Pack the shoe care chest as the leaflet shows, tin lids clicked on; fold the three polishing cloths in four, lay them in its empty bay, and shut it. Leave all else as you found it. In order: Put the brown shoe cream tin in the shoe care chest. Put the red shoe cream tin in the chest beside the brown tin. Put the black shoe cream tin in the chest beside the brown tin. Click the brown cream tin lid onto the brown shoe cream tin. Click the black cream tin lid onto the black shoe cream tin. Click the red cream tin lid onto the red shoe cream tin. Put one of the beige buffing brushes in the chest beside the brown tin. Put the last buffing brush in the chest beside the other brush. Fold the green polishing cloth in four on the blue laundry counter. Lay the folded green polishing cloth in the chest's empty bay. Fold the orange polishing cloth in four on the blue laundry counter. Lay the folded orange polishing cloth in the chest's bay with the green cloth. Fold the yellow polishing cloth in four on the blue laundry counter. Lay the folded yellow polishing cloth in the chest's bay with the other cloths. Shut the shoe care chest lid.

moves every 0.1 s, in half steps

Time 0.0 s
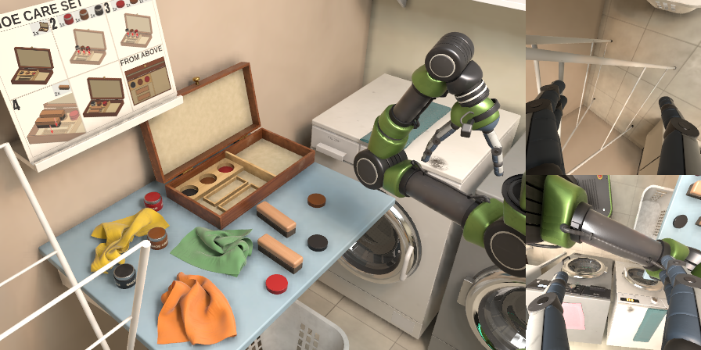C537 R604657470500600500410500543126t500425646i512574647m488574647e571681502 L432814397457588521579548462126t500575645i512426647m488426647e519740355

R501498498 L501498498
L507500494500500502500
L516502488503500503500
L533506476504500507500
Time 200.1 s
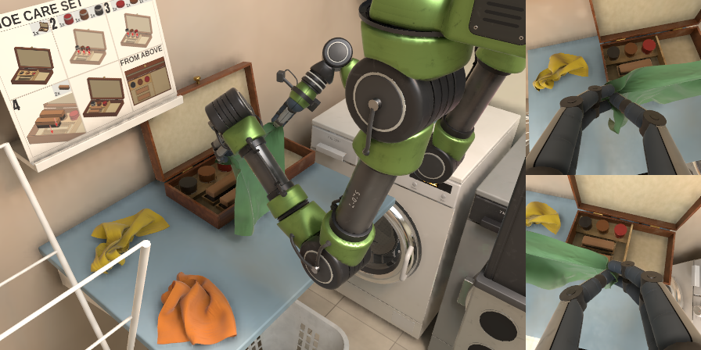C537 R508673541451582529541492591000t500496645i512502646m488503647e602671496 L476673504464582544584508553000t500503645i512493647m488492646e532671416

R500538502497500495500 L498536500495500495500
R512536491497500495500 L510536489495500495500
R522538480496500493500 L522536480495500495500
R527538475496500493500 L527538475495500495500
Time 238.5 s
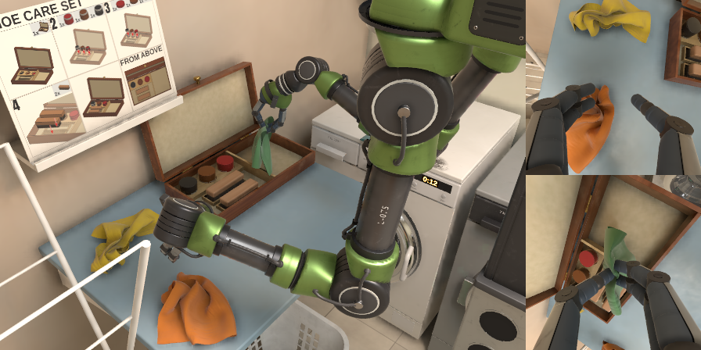C537 R500694571474596514595528485000t500493643i512508646m488507646e594668505 L453702457469587539561487578050t500534646i512467646m488467647e542674401

R482504580494540510500
R480504581494540510500
R482506578494538510500
R484504570494534510500
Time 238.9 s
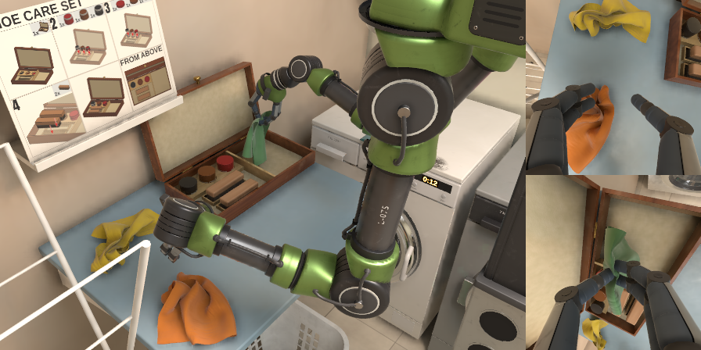C537 R497695585472595516588532464000t500493643i512508646m488507646e589665511 L453702457469587539561487578050t500534646i512467646m488467647e542674401

R487502557496528507500
R491500541497520505500
R496500526499514504500
R499498513
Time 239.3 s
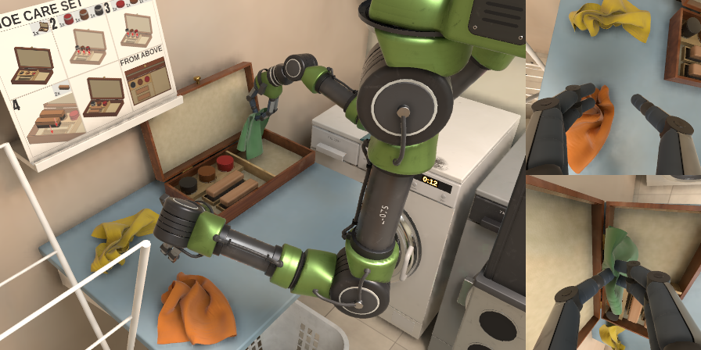C537 R494696594471594518580534451000t500493643i512508646m488507646e586662515 L453702457469587539561487578050t500534646i512467646m488467647e542674401

hold
hold
R502500500
hold
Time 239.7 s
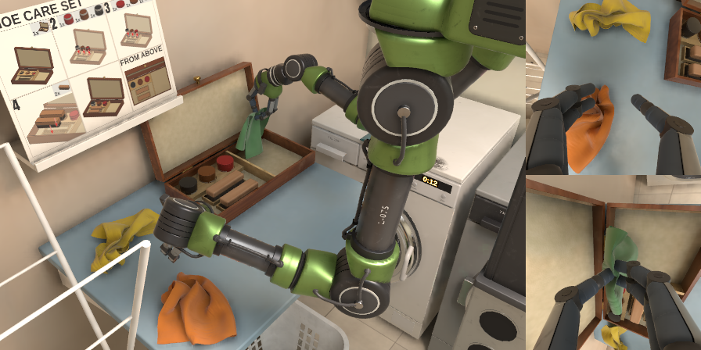C537 R494696594471594518580534450000t500493643i512508646m488507646e586662515 L453702457469587539561487578050t500534646i512467646m488467647e542674401

hold
hold
hold
hold
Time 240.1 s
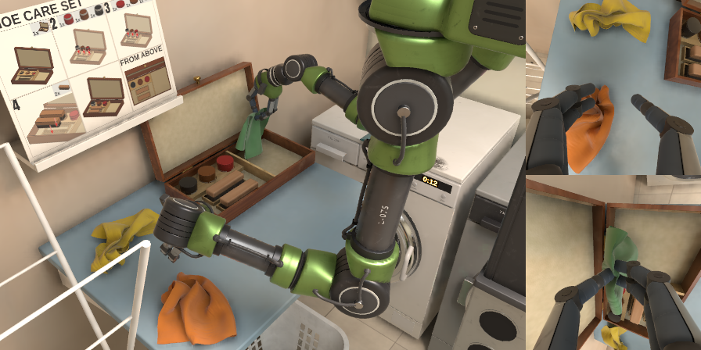C537 R494696594471594518580534450000t500493643i512508646m488507646e586662515 L453702457469587539561487578050t500534646i512467646m488467647e542674401

hold
hold
hold
hold
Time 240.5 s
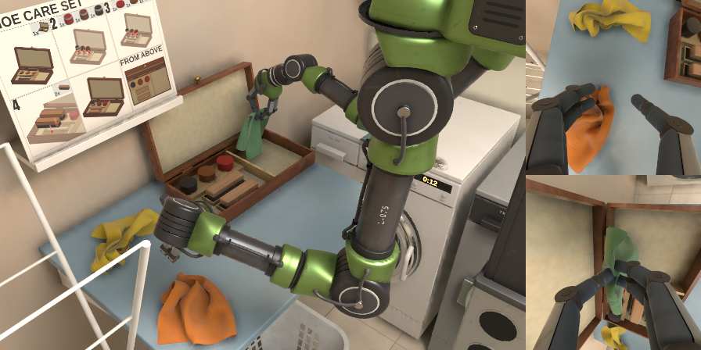C537 R494696594471594518580534450000t500493643i512508646m488507646e586662515 L453702457469587539561487578050t500534646i512467646m488467647e542674401

R500500500
R499504502500502500500
R497508505
R497510505
